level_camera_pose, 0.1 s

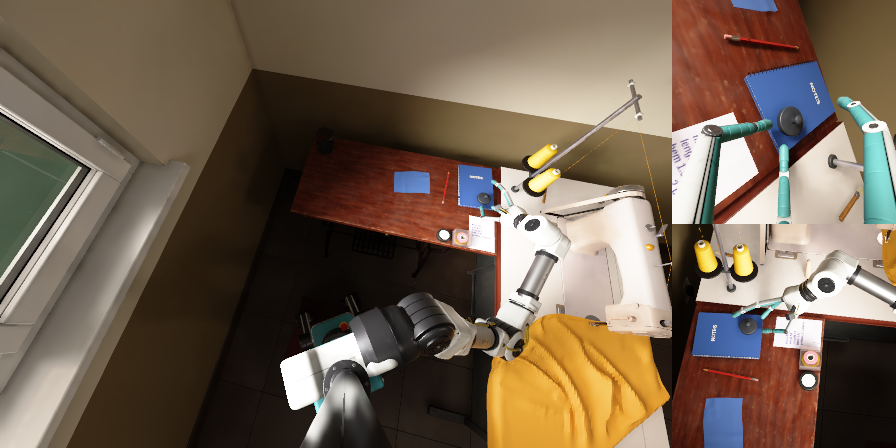R 639 977 463, 0 74 67, 87 -33 37, 87, tips 0 -27 200, 83 48 200, -23 14 200. Base. Camera 1765, -1 93 36, 100 1 0
R660744366500574567587467537087t500500500i500500500m500500500 B500500500

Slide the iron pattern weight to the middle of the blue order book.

R660746371500574567587467537087t500500501
